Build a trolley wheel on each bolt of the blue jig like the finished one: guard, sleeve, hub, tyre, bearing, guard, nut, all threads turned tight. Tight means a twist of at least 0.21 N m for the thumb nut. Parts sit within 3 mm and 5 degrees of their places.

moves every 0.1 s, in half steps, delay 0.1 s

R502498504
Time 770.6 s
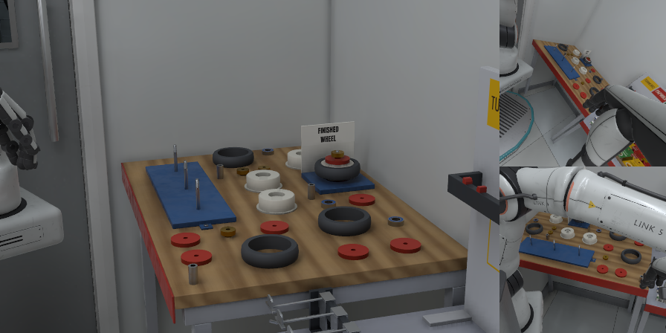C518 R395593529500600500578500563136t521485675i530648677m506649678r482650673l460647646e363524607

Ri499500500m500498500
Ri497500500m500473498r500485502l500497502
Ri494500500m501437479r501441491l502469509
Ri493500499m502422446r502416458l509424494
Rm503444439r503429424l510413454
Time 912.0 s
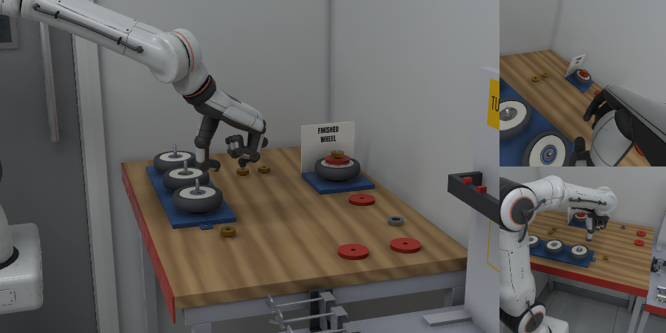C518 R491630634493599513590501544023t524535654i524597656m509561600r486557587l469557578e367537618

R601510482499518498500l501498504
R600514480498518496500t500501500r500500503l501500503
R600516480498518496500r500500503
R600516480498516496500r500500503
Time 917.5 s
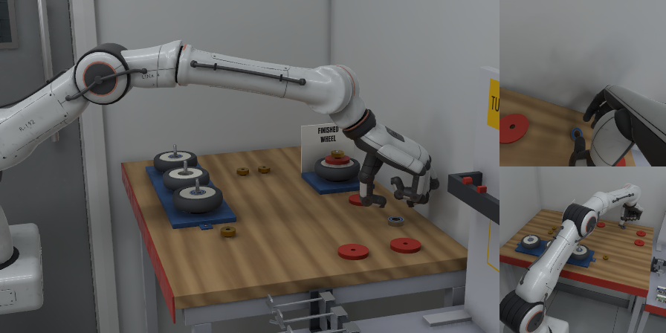C518 R570646620501599513600499499022t524536654i524596656m509562605r486557594l470555585e433576614

hold
R504500505i499508501
R504510505i499509501
R504524505497494503500
R502536506
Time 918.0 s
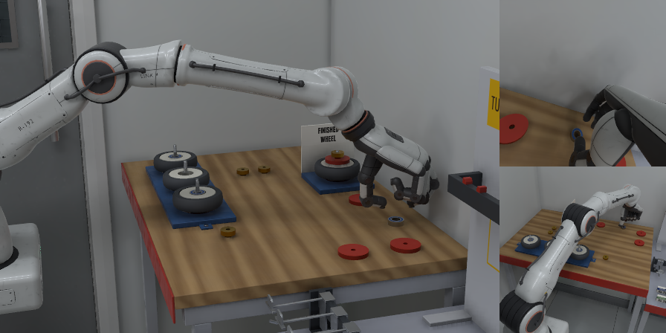C518 R570647619503599513600497499022t524536654i524596656m509562605r486557594l470555585e433576614

R502540506
R503532507i499507500
R503520507
hold
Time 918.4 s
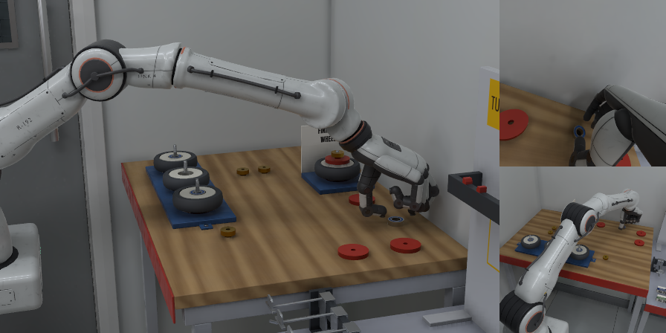C518 R570651619506599512600494499023t524536654i524598656m509562605r486557594l470555585e432575613

hold
hold
R503496507
R503480507i500506500
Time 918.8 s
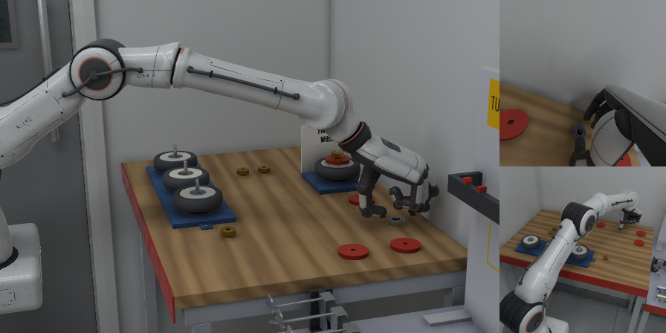C518 R570651619507599512600494499023t524536654i524599656m509562605r486557594l470555585e432574614

R503466507
R505458507i499506501
R505464507
R504478505i499509501
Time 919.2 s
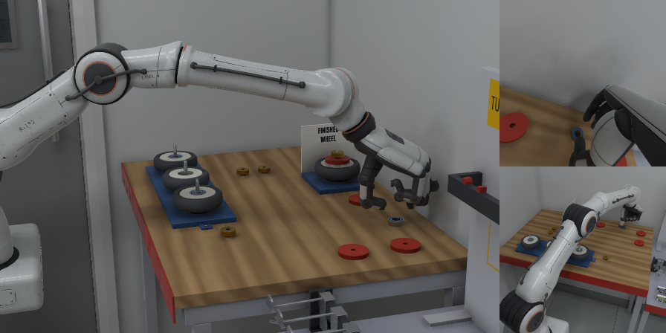C518 R570647620502599513600498500022t524536654i524595656m509562605r486557594l470555585e433576613

hold
hold
R497486503499502503500
R490486502499510503500i499510500
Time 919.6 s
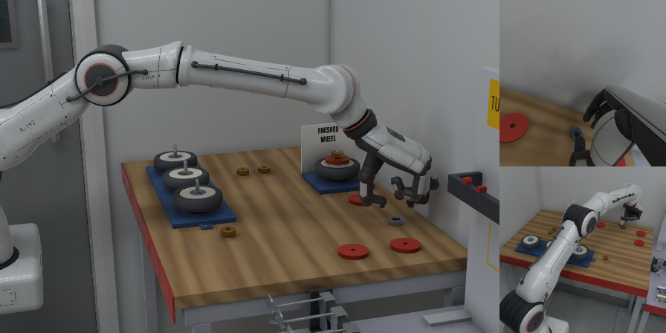C518 R570646620501599513600499499022t524536654i524596656m509562605r486557594l470555585e433577613

R489488500496520502500
R493496499496528502500i500504500
R496498502499532503500i500497500
R496498502498534501500i501493500
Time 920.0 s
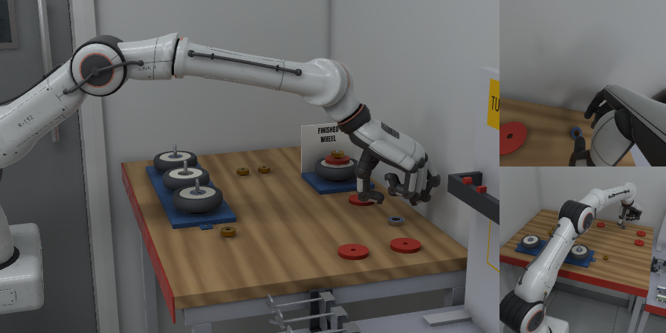C518 R569645620502599512598500482027t524536654i523605657m509562605r486557594l470555585e431573616

R498498501498536501500i501493500
R501498502498534501500
R503498503498534501500
R503496503497532499500
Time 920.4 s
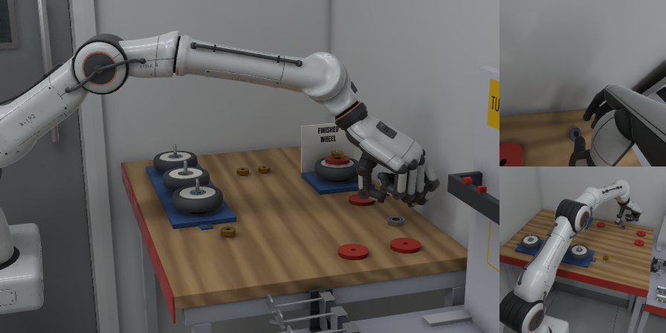C518 R569645620505599512590501457023t524536654i524598657m509562605r486557594l470555585e431573619

R503498503496524500500
R503500501496514502500
R501498502498508501500
R498498501500502500500
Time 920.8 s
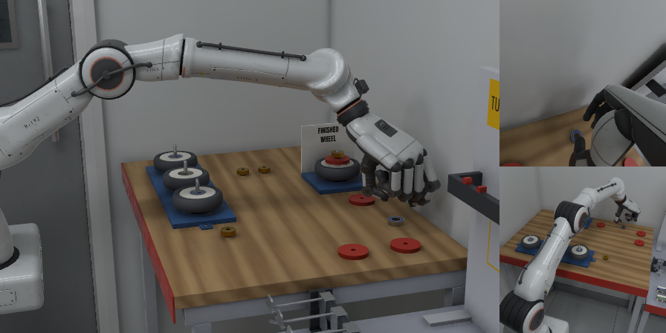C518 R571645620507599509582500443023t524536654i524598657m509562605r486557594l470555585e433576623

hold
hold
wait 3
R496498500
hold
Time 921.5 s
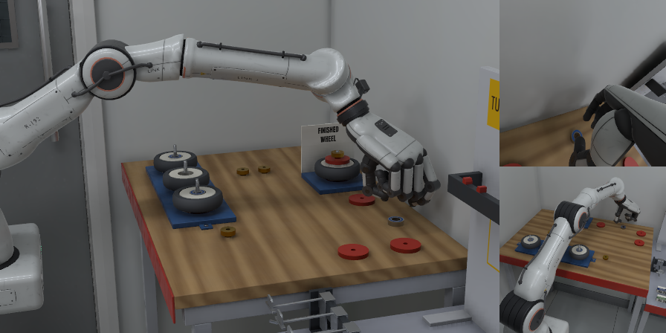C518 R571645620507599509582500443023t524536654i524598657m509562605r486557594l470555585e433576623

R497496499
hold
hold
R498508501
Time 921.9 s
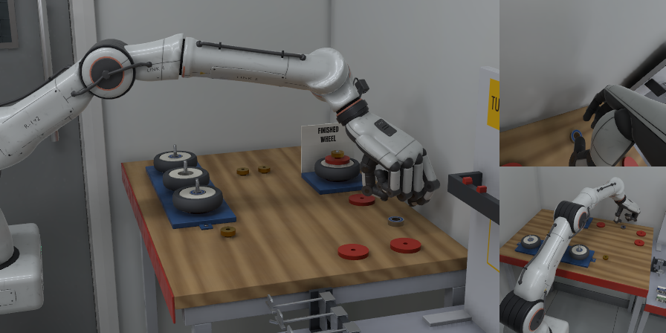C518 R570644620507599509582500443023t524536654i524598657m509562605r486557594l470555585e433576623

R498520501
R498530501
R498530501
R497524499
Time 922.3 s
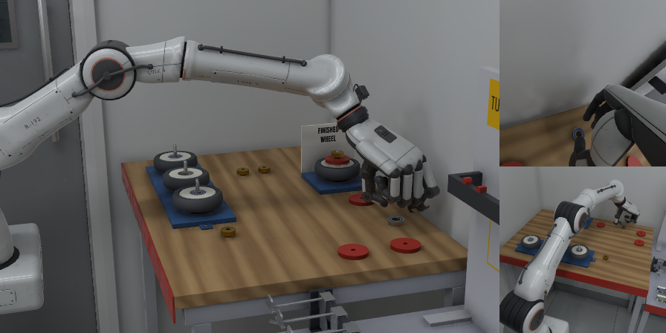C518 R570649620506599509582500443023t524536654i524598657m509562605r486557594l470555585e433576623

R497514499
R497504499
hold
hold
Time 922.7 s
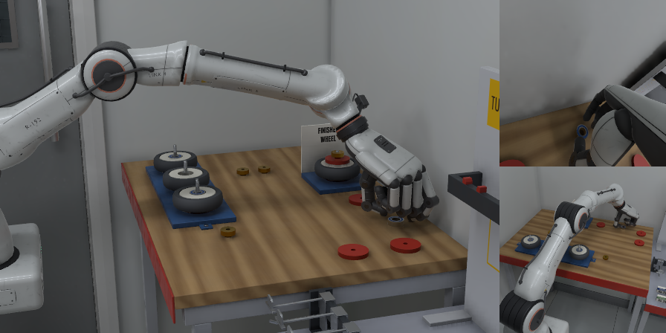C518 R570653620507599509582500443023t524536654i524598657m509562605r486557594l470555585e433577623

hold
Rt500504500i500495500
hold
Ri500495500
Rt501502500i501495500
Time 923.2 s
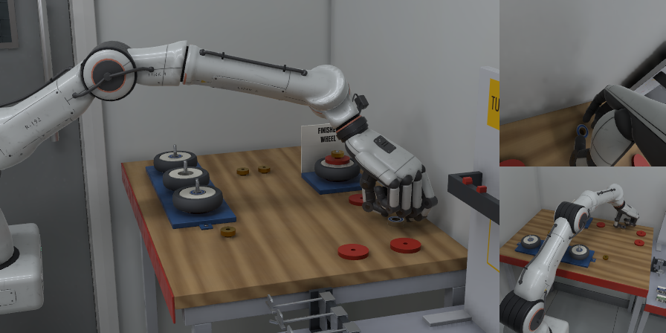C518 R570653620507599509582500443017t524539654i524593657m509562605r486557594l470555585e433577623

Rt501502500i501495500
Rt500502500i500495500
Rt500503500i500495500
Rt500503500i501495500
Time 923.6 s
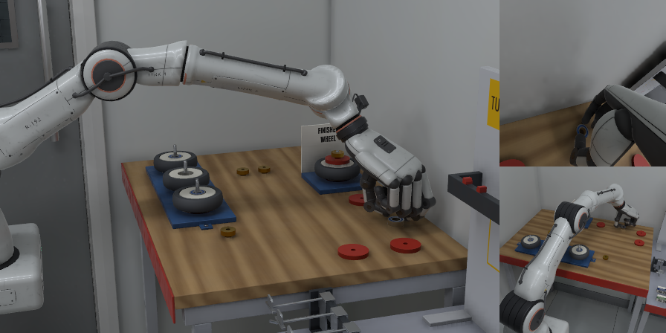C518 R570653620507599509582500443012t525542654i525588657m509562605r486557594l470555585e433577623

Rt500504500i501495500
Rt500504500i501495500
Rt500504500i500495500
Rt500504500i500495500
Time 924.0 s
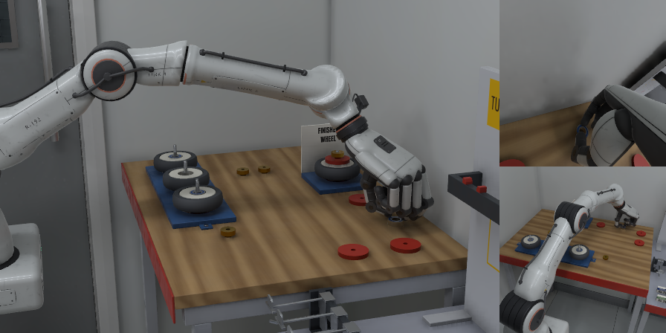C518 R570653620507599509582500443005t525546655i526582657m509562605r486557594l470555585e433577623

Rt500504500i500495500
Rt500504500i501495500
Rt500504500i501495500
Rt500504500
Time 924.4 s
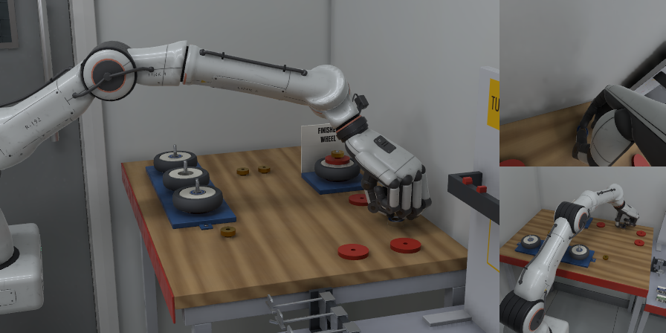C518 R570653620507599509582500443000t525551655i526576657m509562605r486557594l470555585e433577623

Rt500505500
Rt500505500
R494488502t500505500
R489470505t500500499i500499499
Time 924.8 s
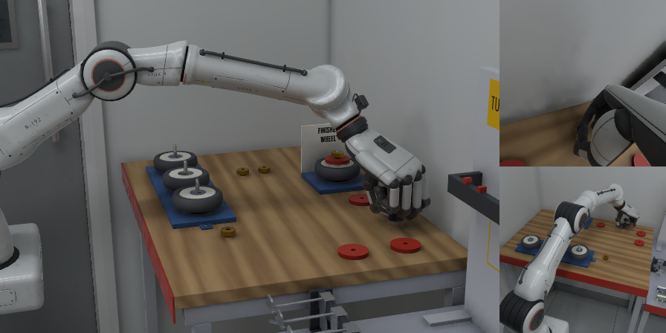C518 R570653620507599509582500443000t525556655i527574658m509562605r486557594l470555585e433577623

R469454513t500502498i500497498m500500498r500500497l501500498
R439446525m500500495r500500496l501500496
R418446536r500500496
R407454543m500500495r500501496l500501497
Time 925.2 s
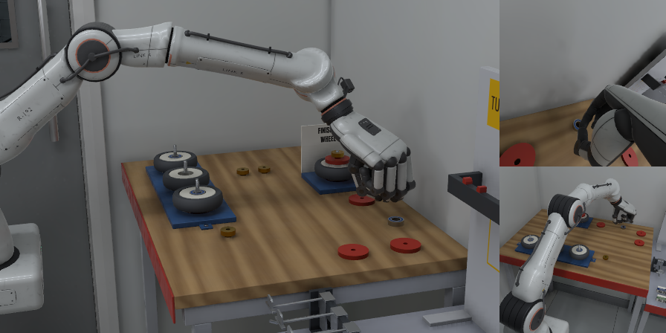C518 R561643624507599509582499443000t524556654i527574657m509562602r486557591l470555582e426568624

R405462542499498503500l500501497
R403466543m500500497r500501497
R402470541l500501498
R401472543502498504500
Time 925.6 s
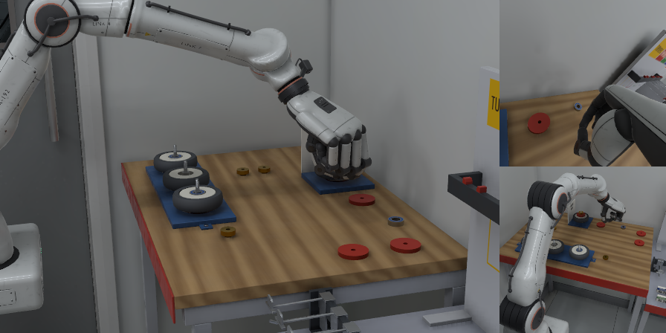C518 R541635633508599509582499443000t524556654i527574657m510562598r486558587l470557579e408552626

R403474543r499501499
R401476543t500502499l501500500
R401480543500498504500i500499499
R401480543t500501499
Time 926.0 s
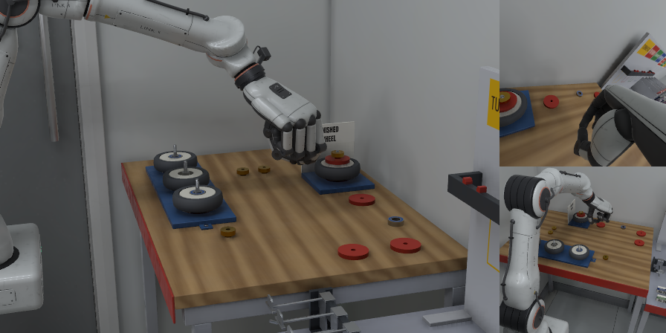C518 R519630642508599510583499444000t524556654i527574657m510562597r486558586l470557578e390542626

R399482544
R399484544
R398486542
R398488542501498502500
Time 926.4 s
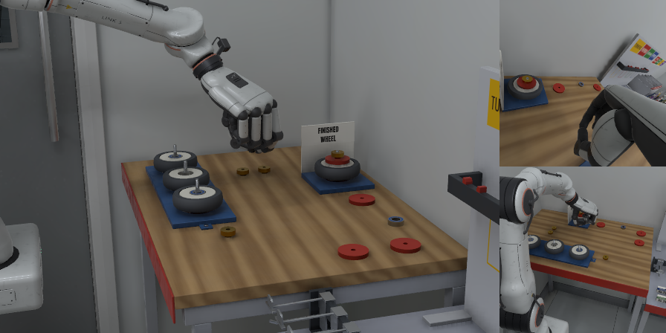C518 R498627652508599509583499444000t524556654i527574656m510562597r486558586l470557578e372538624

R399492544
R399496544500498504500
R403502543
R407512541
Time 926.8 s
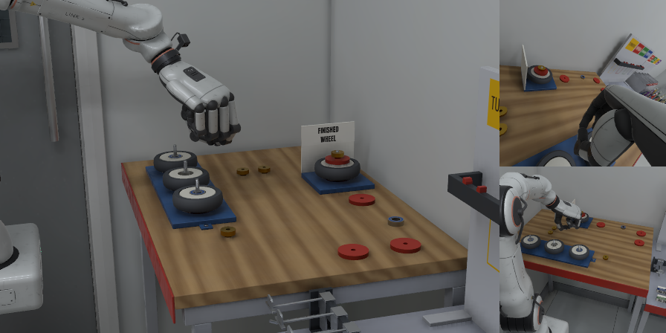C518 R476625661508599509584498445000t524556654i527574656m510562597r486558586l470557578e357537617

R425520533502498504500
R455526521
R478522509
hold
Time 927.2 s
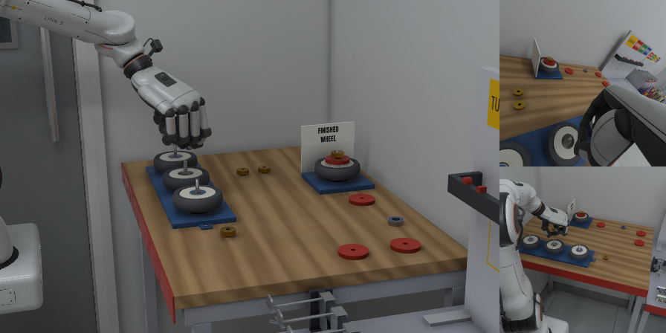C518 R463630667508599509584499446000t524556654i527574656m510562597r486558586l470557578e351537612

hold
R500500500t500502500i500498499
hold
R505492496t501500500i500500499m499500500
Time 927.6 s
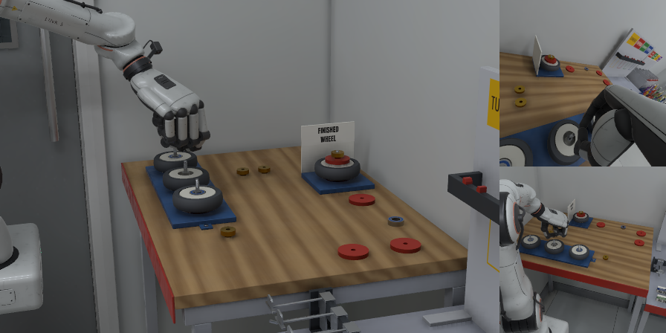C518 R462631667506599510584500446000t524556654i527574656m510562597r486558586l470557578e351537612

R518480490t500492500i499510500m499500503r500500503l500500502
R542476481t500483501i498520500m499499507r500501505
R569482467t499481502i497522500m500500507r500501505l500499502
R587494459m500499505r500500503l500500502
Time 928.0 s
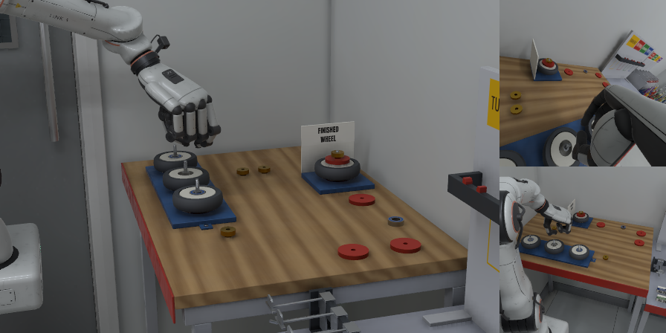C518 R469627665506599510584500446009t524545655i525588656m509562602r486559590l469557580e352537614

R595502456t500494500m500500502r500499502l500500502
R596508456m500500501r500499502l500500502
R595512456l501500502
R593514457t500500499r500499502l501499502
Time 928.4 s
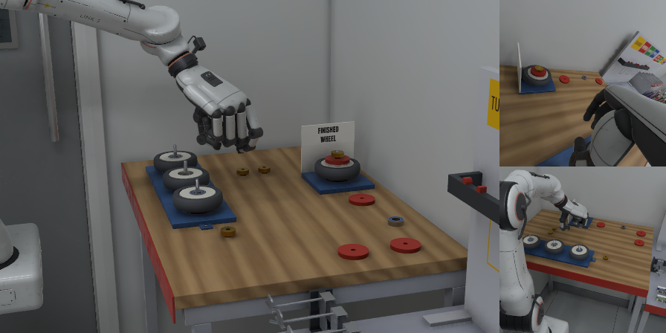C518 R489628655505599510584501446023t524535655i524598656m509562605r486558593l469557582e363537621

R595516456r500499501
R595516456501502497500
R593518457l501499501
R593520457
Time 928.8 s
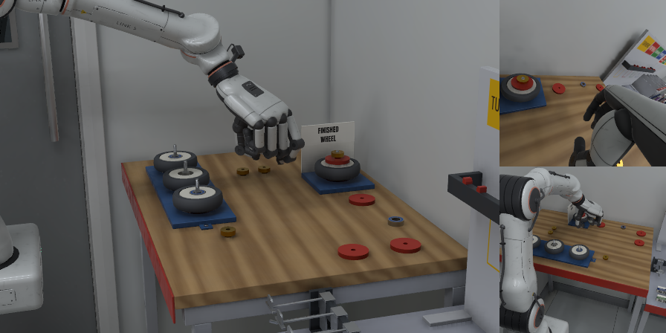C518 R510631646504599510584502446023t524535654i524598656m509562605r486557594l470556584e379539625

R591520458
R591520458
R591520458
R593522457
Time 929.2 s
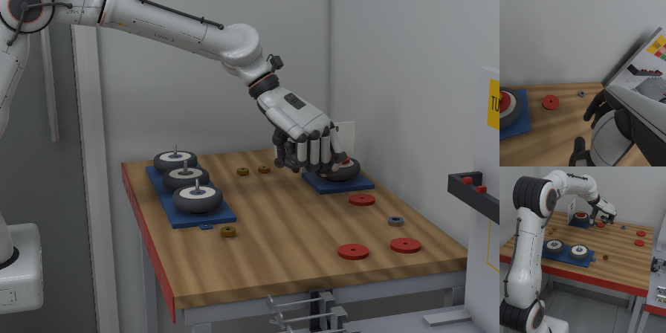C518 R530636637504599510584502446023t524535654i524598656m509562605r486557594l470555585e396545626

R593522459
R592524460
R590524461
R589524459
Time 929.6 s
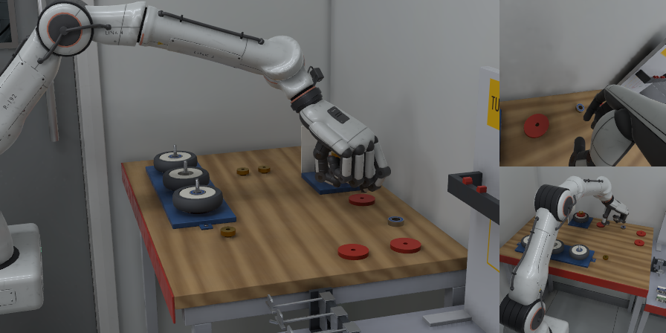C518 R550641628504599510584502446023t524535654i524598656m509562605r486557594l470555585e414556625

R586522462
R571518468
R550514479
R528506488
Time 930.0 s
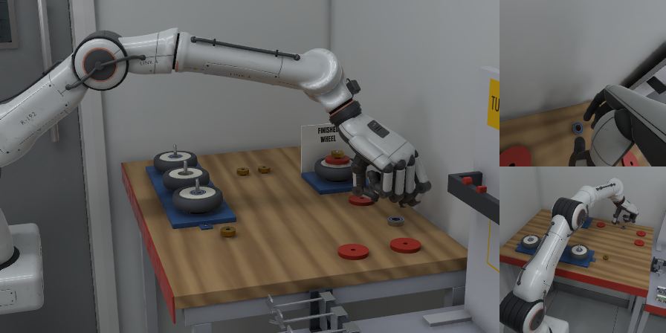C518 R567646621504599510584502446023t524535654i524598656m509562605r486557594l470555585e430572623

R511500495
hold
hold
hold
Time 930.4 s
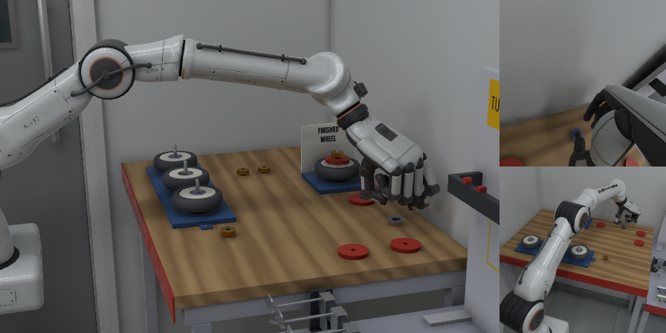C518 R570646620506599510584501445023t524535654i524598656m509562605r486557594l470555585e433576622

hold
R498508501
R498518501
R498526501
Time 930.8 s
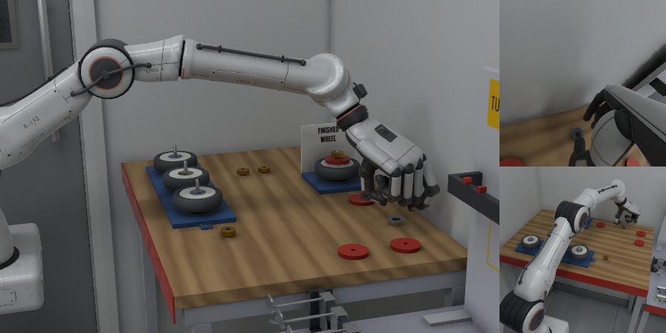C518 R570648620506599510584501446023t524535654i524598656m509562605r486557594l470555585e433576622

R498526501501502497500
R498522501
R497514499
R497506499
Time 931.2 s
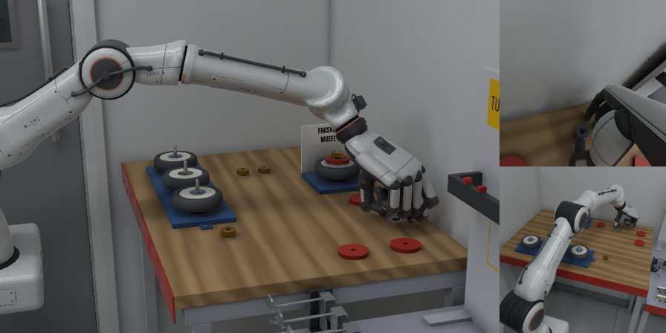C518 R570653620507599510583500445023t524535654i524598656m509562605r486557594l470555585e433576622

hold
hold
hold
Rt500505500i500495500
hold
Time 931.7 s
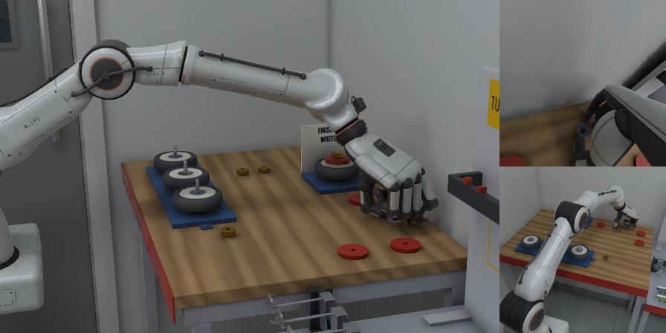C518 R570654620507599510583500445023t524535654i524598656m509562605r486557594l470555585e433576622

hold
Rt500502500i500495500
hold
Rt500502500i500495500
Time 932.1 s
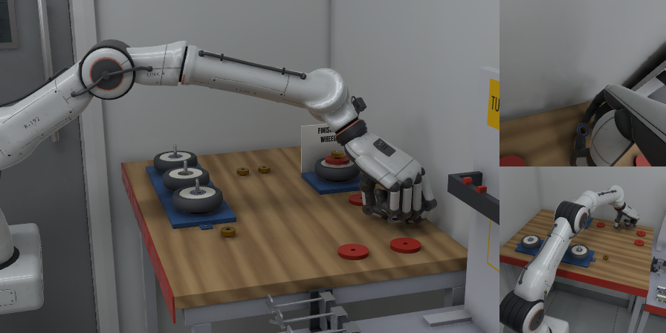C518 R570654620507599510583500445015t524541655i524592656m509562605r486557594l470555585e433576622

Rt500503500i500495500
Ri500495500
Rt500499500i500499500
Rt500501499i500497498m500500499r500500499l500500499
Rt501503499i501497498m500500496r500500496l500501497
Rt501505498i501496498m500500495l501500496
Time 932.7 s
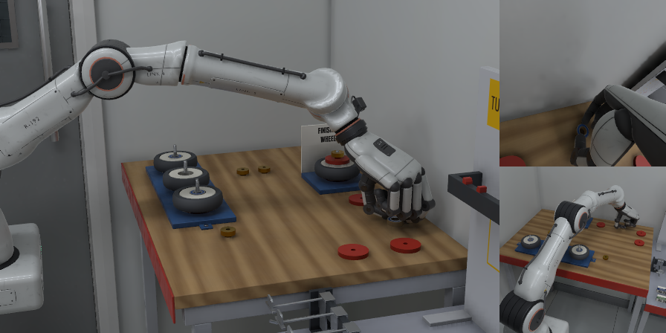C518 R570654620507599510583500445012t524541655i525588657m509562605r486557594l470555584e433576622

R494488502i501495498m500500495r500500496l501501496
R489470505m500500495r500500496l501501496
R469452513t500506498i501494498m500500496r500500496
R439444525t500507498i501493498m500500496r500501496l500501497
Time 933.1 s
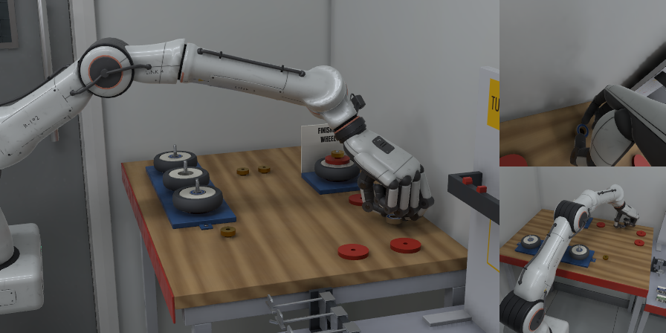C518 R569652621507599510583500445012t525542654i525588657m509562599r486557589l470556579e432574622

R416446537t500508498i501493497m500500496r500501496l500501497
R407454543
R405462542i501492496m500500496r500501496l500501497
R405468542
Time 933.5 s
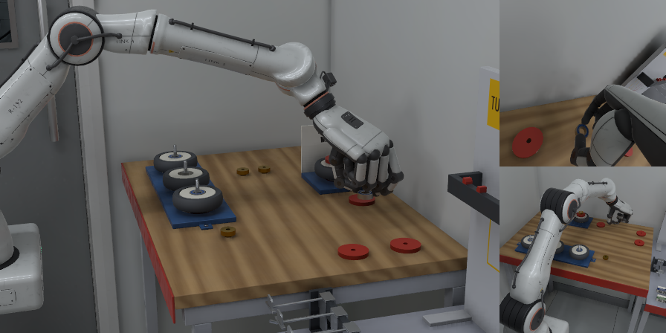C518 R553641628508599511583499445012t524542655i525588657m509562594r486558584l470558576e417558625

R403470543t501508497m500501497r499501497l500501498
R401472543
R401476543m500502498r499502498l500501499
R401478543
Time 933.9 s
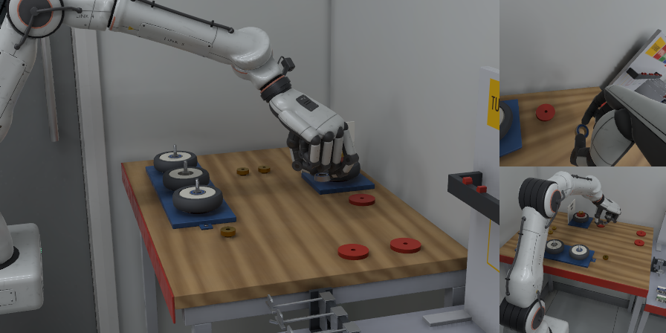C518 R532635637509599510583499445012t525542655i525588657m509563590r486558581l469559573e398546626

R402480545
R400480546
R399482544
R399484544
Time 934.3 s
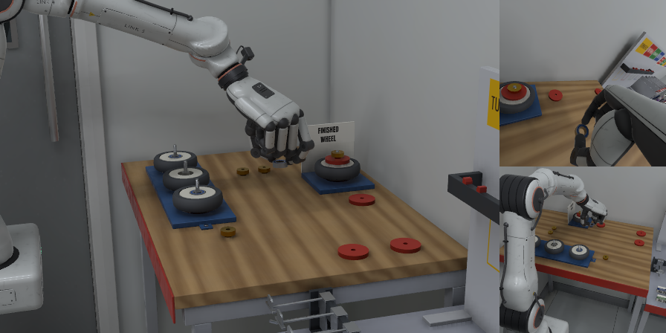C518 R511630646509599510583499445013t525542655i525587657m509564589r485560580l469560573e380540625

R401486543
R401490543
R401494543
R400496546
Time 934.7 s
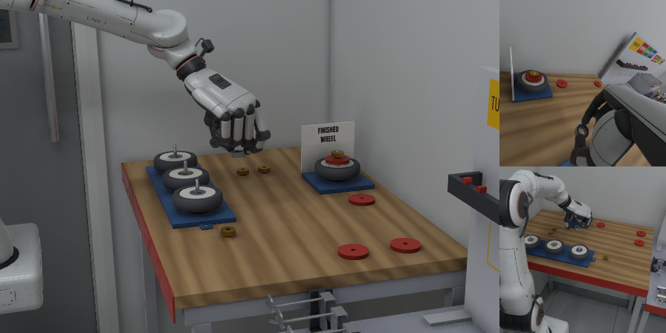C518 R490628656509599510583498445013t525542655i525587657m509564589r485560580l469560573e364537621

R402502545
R407512543
R427522533
R456526518
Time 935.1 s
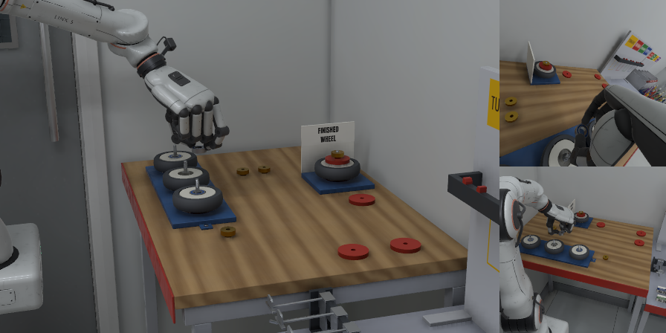C518 R469629665509599510583498444013t525542655i525587657m509564589r485560580l469560573e353537614

R480522508
R493510505
R498502501
hold
